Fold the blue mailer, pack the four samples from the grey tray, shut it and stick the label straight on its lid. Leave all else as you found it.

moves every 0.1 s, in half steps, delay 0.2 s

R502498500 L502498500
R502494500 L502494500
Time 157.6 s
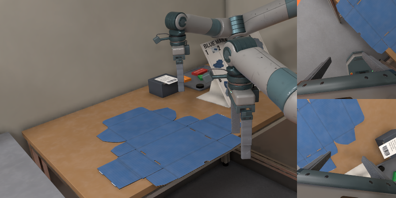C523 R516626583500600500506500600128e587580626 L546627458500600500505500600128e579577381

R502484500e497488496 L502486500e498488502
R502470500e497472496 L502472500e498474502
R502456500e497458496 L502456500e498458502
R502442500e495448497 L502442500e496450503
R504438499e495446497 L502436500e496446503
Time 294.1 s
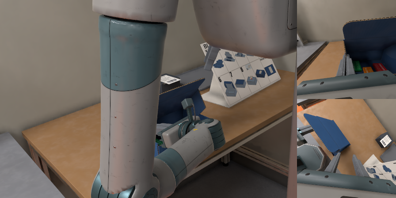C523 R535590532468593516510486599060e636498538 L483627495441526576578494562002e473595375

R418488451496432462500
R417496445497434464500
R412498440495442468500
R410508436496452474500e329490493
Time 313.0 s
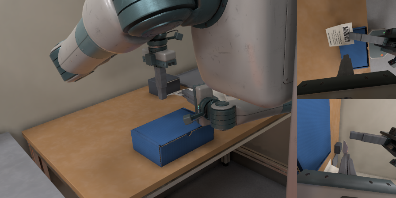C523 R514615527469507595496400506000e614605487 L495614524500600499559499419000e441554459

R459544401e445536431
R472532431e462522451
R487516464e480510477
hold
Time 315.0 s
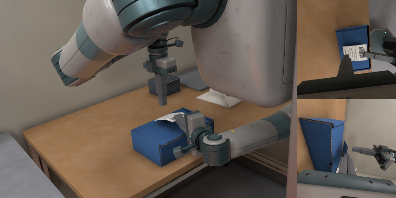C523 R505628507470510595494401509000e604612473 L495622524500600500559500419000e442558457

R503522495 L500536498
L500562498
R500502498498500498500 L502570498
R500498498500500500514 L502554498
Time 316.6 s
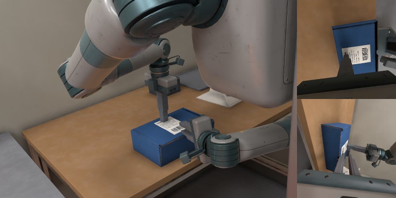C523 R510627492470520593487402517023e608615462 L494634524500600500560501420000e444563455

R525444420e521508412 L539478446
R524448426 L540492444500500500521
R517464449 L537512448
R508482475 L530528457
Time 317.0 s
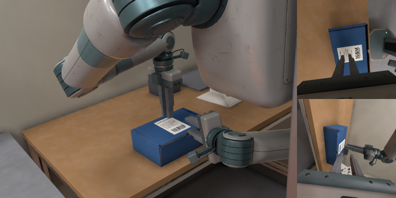C523 R515618478470520593487402517030e613616446 L500629516500600501560501420030e443564454

L520540473
L510540486
L503530495
hold
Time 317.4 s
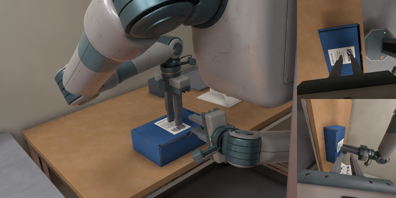C523 R516616475471520593487402517030e613616444 L504635511500600501560501420030e444568451

hold
hold
hold
L502470498
L499438494
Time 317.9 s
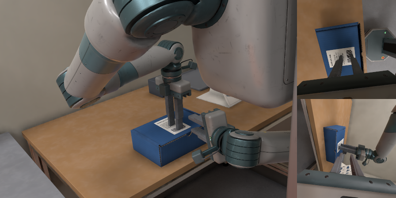C523 R516616475471520593487402517030e613616444 L504637511499600501560501420030e444569451

L493410483e473460510
L486406462500500500514e462460502
R501498496 L481414438e450464489
L474426421498500500516e435454481
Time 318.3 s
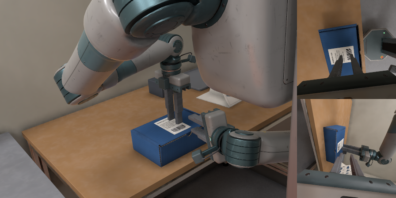C523 R516616476471520593487402517030e613616444 L503627510500600501560501420031e440564452

L471436409e430450476
R500498498 L471442411e428434480
L480462434e449450485
L491480465e471466494
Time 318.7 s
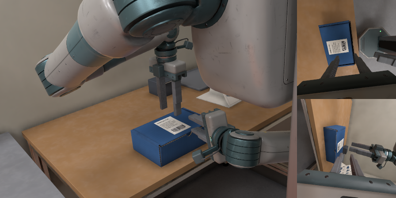C523 R516616475470520593487402517030e613616444 L499614497499600501559501420060e429556448

hold
L502498498
hold
hold
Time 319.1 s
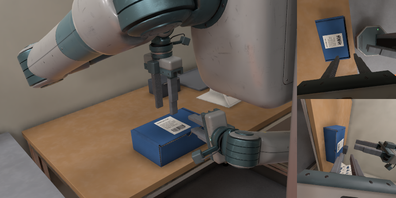C523 R516616475471520593487402517030e613616444 L497610491500600501559501420060e425552447

hold
hold
L500496498
hold
hold
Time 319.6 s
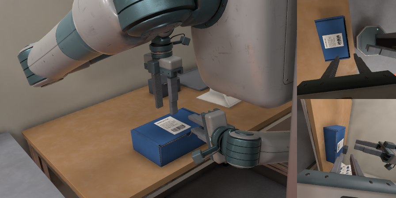C523 R516616475471520593487402517030e613616444 L497610491500600500559500420060e425551448

L502498498
hold
hold
hold
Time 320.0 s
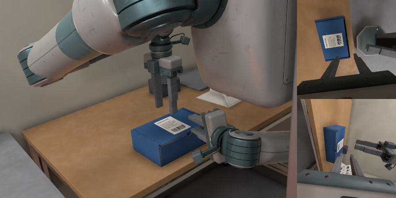C523 R516616475471520593487402517030e613616444 L497610491500600500559500420060e425551448

hold
hold
hold
hold
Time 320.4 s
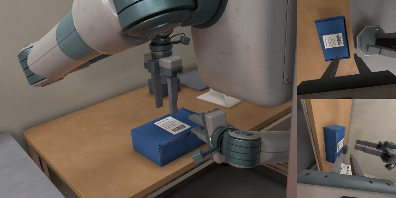C523 R516616475471520593487402517030e613616444 L497610491500600500559500420060e425551448

done
